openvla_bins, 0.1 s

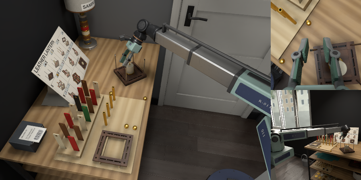R -67 -161 1154, -53 78 34, -45 -60 67, 30. Base. Camera 917, 1 -68 -74

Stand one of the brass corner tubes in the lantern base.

124 136 120 132 141 124 79 128 128 128
